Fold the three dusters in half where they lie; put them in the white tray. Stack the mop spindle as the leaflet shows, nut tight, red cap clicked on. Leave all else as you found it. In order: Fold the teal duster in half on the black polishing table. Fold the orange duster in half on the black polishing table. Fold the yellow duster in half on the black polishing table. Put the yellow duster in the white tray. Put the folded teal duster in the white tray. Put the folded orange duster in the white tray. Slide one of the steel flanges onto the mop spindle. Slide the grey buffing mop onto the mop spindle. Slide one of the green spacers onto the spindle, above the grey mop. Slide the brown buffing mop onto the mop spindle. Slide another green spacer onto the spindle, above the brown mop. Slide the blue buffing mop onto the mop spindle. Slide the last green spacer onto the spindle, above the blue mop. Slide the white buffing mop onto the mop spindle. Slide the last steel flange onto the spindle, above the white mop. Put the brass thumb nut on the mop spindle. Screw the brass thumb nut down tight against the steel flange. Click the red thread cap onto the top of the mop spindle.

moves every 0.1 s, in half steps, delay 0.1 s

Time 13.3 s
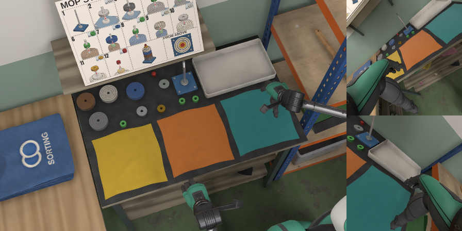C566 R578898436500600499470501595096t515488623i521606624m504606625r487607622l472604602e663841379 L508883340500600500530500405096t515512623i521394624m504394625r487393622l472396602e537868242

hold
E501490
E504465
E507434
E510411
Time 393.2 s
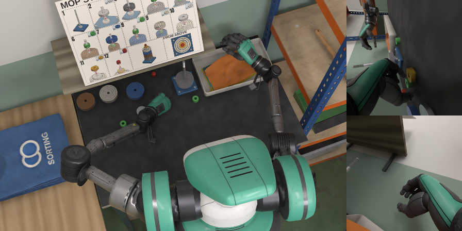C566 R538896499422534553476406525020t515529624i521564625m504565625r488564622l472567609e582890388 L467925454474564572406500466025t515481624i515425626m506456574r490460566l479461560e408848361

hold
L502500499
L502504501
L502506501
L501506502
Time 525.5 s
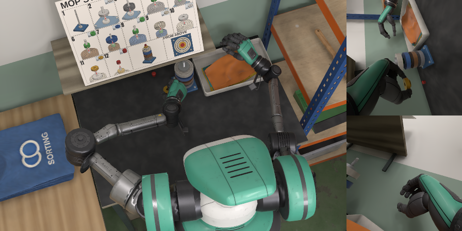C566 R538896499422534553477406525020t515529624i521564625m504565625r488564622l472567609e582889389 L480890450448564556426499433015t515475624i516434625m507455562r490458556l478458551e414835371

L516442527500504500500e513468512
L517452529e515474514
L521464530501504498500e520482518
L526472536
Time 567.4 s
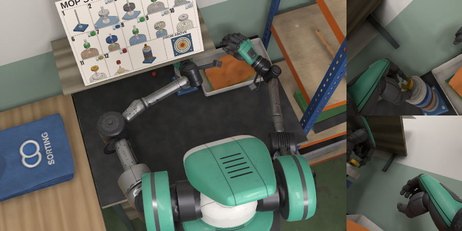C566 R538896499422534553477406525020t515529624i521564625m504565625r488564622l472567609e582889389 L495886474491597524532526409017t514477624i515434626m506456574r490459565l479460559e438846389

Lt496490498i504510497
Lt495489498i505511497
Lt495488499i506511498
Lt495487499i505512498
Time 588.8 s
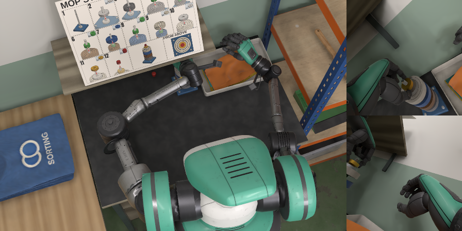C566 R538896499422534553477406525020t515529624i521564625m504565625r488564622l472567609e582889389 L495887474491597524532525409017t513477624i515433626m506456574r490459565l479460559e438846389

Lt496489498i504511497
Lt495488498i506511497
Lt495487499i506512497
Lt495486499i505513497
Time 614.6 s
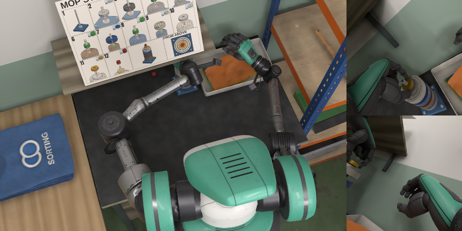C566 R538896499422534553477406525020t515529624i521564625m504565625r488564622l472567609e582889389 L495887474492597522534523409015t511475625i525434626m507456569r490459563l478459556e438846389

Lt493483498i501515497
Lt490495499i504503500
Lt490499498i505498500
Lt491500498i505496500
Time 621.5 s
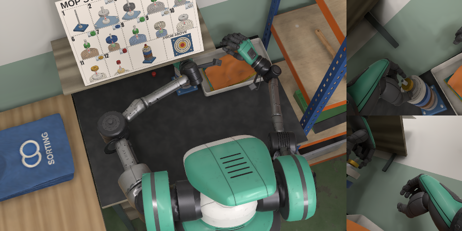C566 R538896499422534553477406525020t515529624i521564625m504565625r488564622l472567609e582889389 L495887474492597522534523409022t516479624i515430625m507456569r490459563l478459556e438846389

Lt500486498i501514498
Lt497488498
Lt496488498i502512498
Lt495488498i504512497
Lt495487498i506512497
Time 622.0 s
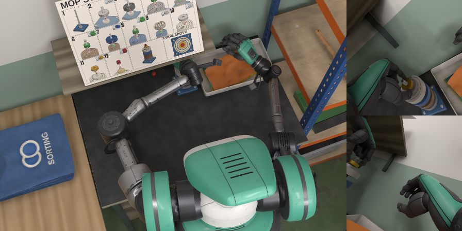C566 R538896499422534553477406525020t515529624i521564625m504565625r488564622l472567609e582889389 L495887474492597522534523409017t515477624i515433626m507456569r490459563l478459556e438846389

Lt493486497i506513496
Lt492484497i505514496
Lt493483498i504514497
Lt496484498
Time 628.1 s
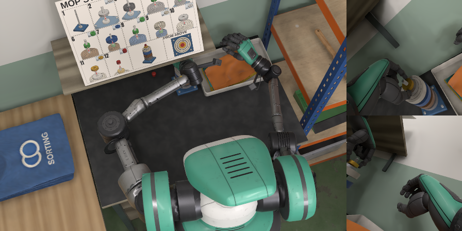C566 R537896499422534553476406525020t515529624i521564625m504565625r488564622l472567609e582889389 L494886474492597522534523409015t509475624i521434626m507456569r490459563l478459556e438846389

Lt497485498i503514497
L500502500t498485498i501513497
Lt493497499i504501500
Lt492500499i505498500
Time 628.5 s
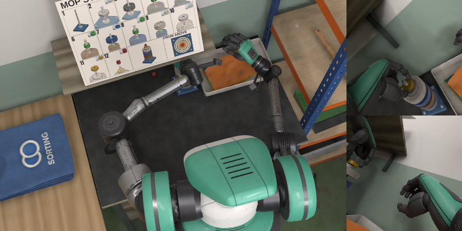C566 R538896499422534553477406525020t515529624i521564625m504565625r488564622l472567609e582889389 L495886474492597522534523409009t503472625i530439625m507456569r490459563l478459556e438846389

Lt493502499i504496500
Lt500505500i499494500
Lt509508500i491492500
Lt516508500i484493500
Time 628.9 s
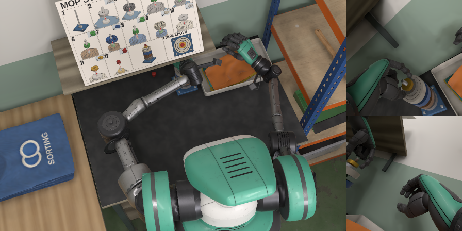C566 R538896499422534553477406525020t515529624i521564625m504565625r488564622l472567609e582889389 L495887474492597522534523409015t498475624i532433626m507456569r490459563l478459556e438846389

Lt517506500i484495500
Lt511500500i490501500
Lt505492499i497508499
Lt501486498i501514498
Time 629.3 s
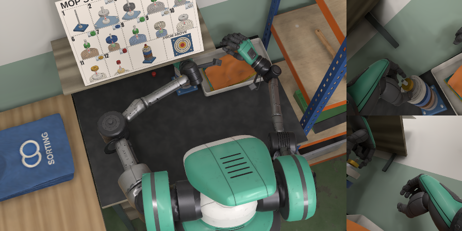C566 R538896499422534553477406525020t515529624i521564625m504565625r488564622l472567609e582889389 L495887474492597522534523409023t516480625i514429626m507456569r490459563l478459556e438846389

Lt498487497i502513497
hold
Lt496488497i503511497
Lt495488498i504512497
Lt494487498i506512497
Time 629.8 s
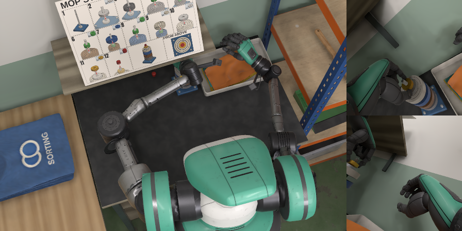C566 R538896499422534553477406525020t515529624i521564625m504565625r488564622l472567609e582889389 L495887474492597522534523409017t515477624i516433625m507456569r490459563l478459556e438846389

Lt493485498i506513497
Lt492484498i506514497
Lt496485498i504513497
Lt498485498i502512497
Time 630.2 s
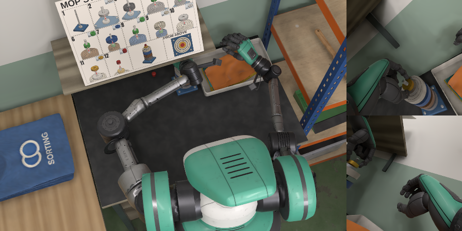C566 R538896499422534553477406525020t515529624i521564625m504565625r488564622l472567609e582889389 L495886474492597522534523409011t506473625i525438625m507456569r490459563l478459556e438846389

Lt494497500i505499501
Lt493500499i505495501
Lt493502499i506493501
Lt498504499i504491501
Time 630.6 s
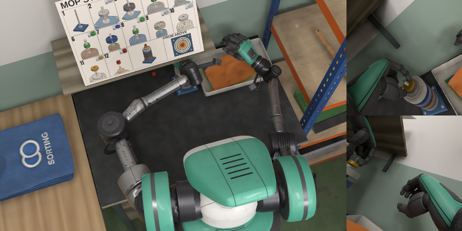C566 R537896499422534553476406525020t515529624i521564625m504565625r488564622l472567609e582889389 L495885474492597522534524409007t498471624i529442624m507456569r490459563l478459556e438846389

Lt505508500i497489501
Lt513509500i487491500
Lt517507500i483494500
Lt514502500i488499500
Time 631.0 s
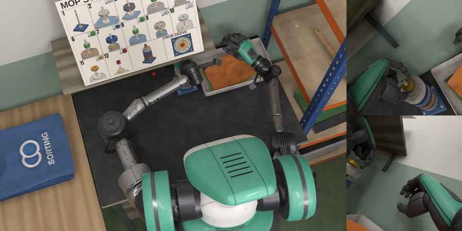C566 R538896499422534553477406525020t515529624i521564625m504565625r488564622l472567609e582889389 L495887474492597522534523409022t506479624i523429625m507456569r490459563l478459556e438846389

Lt508495500i495505500
Lt503489499i500512499
Lt501486498i502514498
Lt497488498
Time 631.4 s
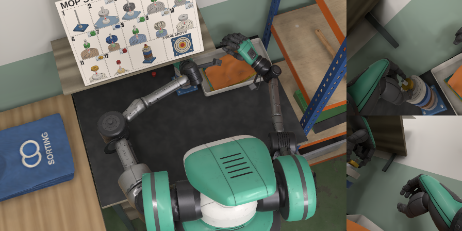C566 R538896499422534553477406525020t515529624i521564625m504565625r488564622l472567609e582889389 L495887474492597522534523409018t517477624i515433625m507456569r490459563l478459556e438846389

hold
Lt496489497i502511497
Lt496488497i503512497
Lt495488498i504512497
Lt494487498i504512497
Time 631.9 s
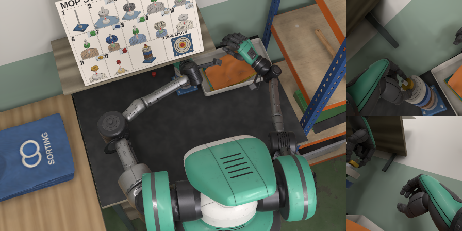C566 R538896499422534553477406525020t515529624i521564625m504565625r488564622l472567609e582889389 L495886474492597522534523409017t515476624i517433626m507456569r490459563l478459556e438846389

Lt494486497i504512496
Lt493486497i503513496
Lt495486497i502511497
Lt493500500i503497501
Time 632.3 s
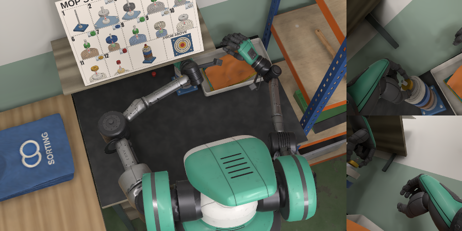C566 R538896499422534553477406525020t515529624i521564625m504565625r488564622l472567609e582889389 L496886474492597522534523409015t512476625i522436625m507456569r490459563l478459556e438846389

Lt492503499i504494501
Lt494503499i503494500
Lt500504500i498495500
Lt507504500i493496500
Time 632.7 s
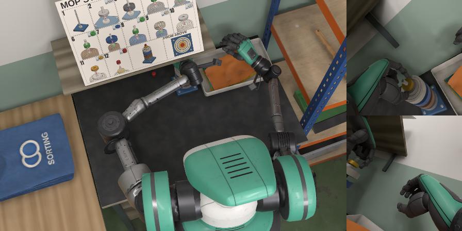C566 R537896499422534553476406525020t515529624i521564625m504565625r488564622l472567609e582889389 L495887474492597522534523409020t504478624i526431625m507456569r490459563l478459556e438846389

Lt511503500i490497500
Lt510502500i491499500
Lt506496500i496504500
L500498500t502490499i499510499
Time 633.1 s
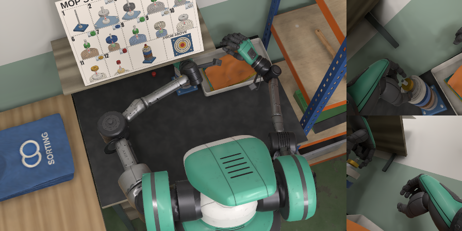C566 R538896499422534553477406525020t515529624i521564625m504565625r488564622l472567609e582889389 L495887474492597522534523409025t516482624i515427625m507456569r490459563l478459556e438846389

Lt500485498i501514498
Lt497488498i502512498
hold
Lt497489497
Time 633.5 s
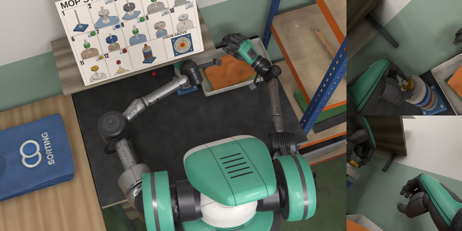C566 R538896499422534553477406525020t515529624i521564625m504565625r488564622l472567609e582889389 L495886474492597522534523409017t516477625i515433626m507456569r490459563l478459556e438846389

Li502511497
Lt497488497i503511497
Lt496488497
Li503511497
Lt495487498i503511497
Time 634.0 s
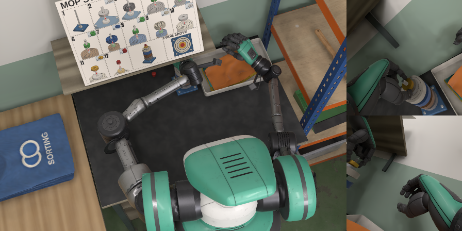C566 R538896499422534553476406525020t515529624i521564625m504565625r488564622l472567609e582889389 L495886474492597522534523409017t516477624i517433625m507456569r490459563l478459556e438846389

hold
Lt495500500i502499500
Lt495502499i502496500
Lt495504499i501494500
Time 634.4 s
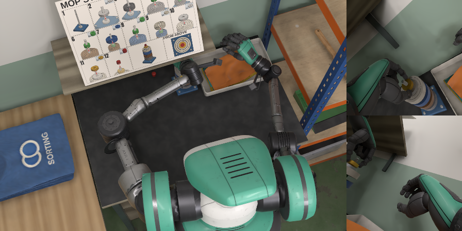C566 R538896499422534553477406525020t515529624i521564625m504565625r488564622l472567609e582889389 L495886474492597522534523409019t512478625i520432625m507456569r490459563l478459556e438846389

Lt499503500i500495500
Lt502503500i497497500
Lt506502500i495499500
Lt506501500i495500500
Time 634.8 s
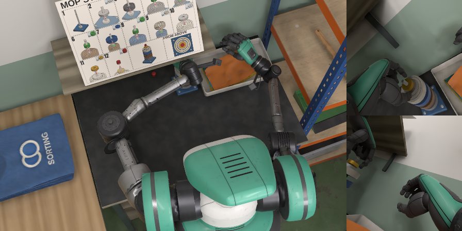C566 R538896499422534553476406525020t515529624i521564625m504565625r488564622l472567609e582889389 L495886474492597522534523409025t513482624i517427625m507456569r490459563l478459556e438846389

Lt504498500i497502500
Lt502492499i500507499
Lt500487498i501513498
Lt500486498i501514498
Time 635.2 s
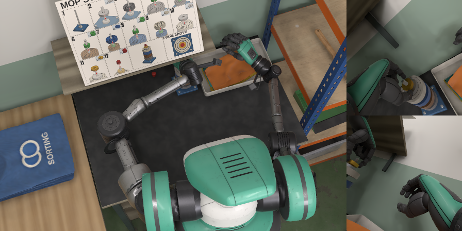C566 R538896499422534553477406525020t515529624i521564625m504565625r488564622l472567609e582889389 L495886474492597522534523409018t517477624i515433625m507456569r490459563l478459556e438846389

Lt497489498i501511498
Lt497489498
hold
Li502510497
Lt497489497i503510497
hold
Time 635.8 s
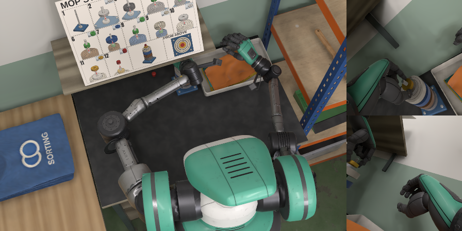C566 R538896499422534553477406525020t515529624i521564625m504565625r488564622l472567609e582889389 L495886474492597522534523409016t516476624i515434625m507456569r490459563l478459556e438846389

Lt496488497
Li502510498
hold
Lt498492499i502507499
Lt497500500i502499500
Lt496505500i501494500
hold
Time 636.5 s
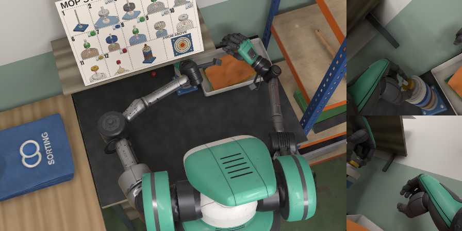C566 R538896499422534553477406525020t515529624i521564625m504565625r488564622l472567609e582889389 L495886474492597522534523409019t515477625i518432626m507456569r490459563l478459556e438846389

Lt499503500i499496500
Lt501502500i498499500
Lt503501500
Lt500499500i501500500
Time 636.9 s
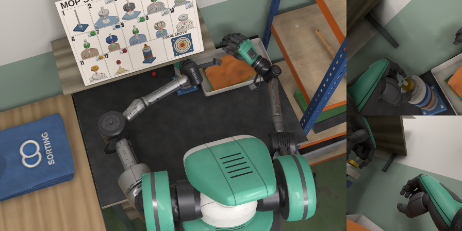C566 R538896499422534553477406525020t515529624i521564625m504565625r488564622l472567609e582889389 L495886474492597522534523409025t514481624i516427626m507456569r490459563l478459556e438846389

Lt500499500i499499500m500501502r500500501l500500501
Lt501499500m500501505r500501503l501501503
Li498499500
Lt501495500i499505500
Ll500501501
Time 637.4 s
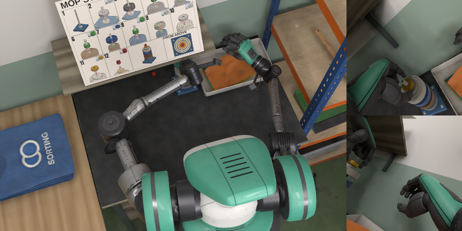C566 R538896499422534553477406525020t515529624i521564625m504565625r488564622l472567609e582889389 L495886474492597522534523409024t515480624i515427626m507457574r490460566l479460559e438846389

Lt500495500i500506500
Lt500501500i500506500
Li500506500
Lt501487497i502513496m500500499r500500499l500500499
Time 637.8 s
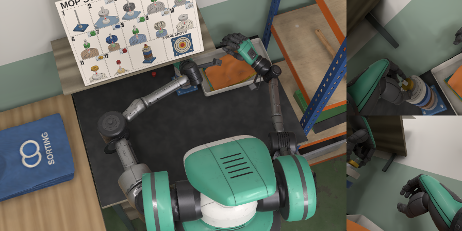C566 R538896499422534553477406525020t515529624i521564625m504565625r488564622l472567609e582889389 L495886474492597522534523409019t515479625i515432626m507457574r490460566l479461560e438846389

Lt502472492i504524490m500500497r500500497l501500497
Li504523491
L501500498t502476494i504521493m500500497r500500497l501499497
Lt502476493m500500497r500500497l501500497
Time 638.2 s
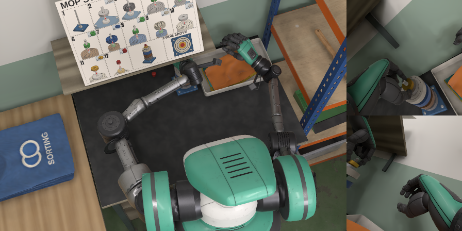C566 R538896499422534553477406525020t515529624i521564625m504565625r488564622l472567609e582889389 L495886474492597522534523409013t515475624i516438624m507457571r490460563l479461557e438846389

Lt502474492i503521492m500500497r500500497l500500498
Lt501473491i503522491m500500497r500500497l500500498
Lt502471490i504524490m500500497r500499498l500499498
L498502499t502470490m500500497
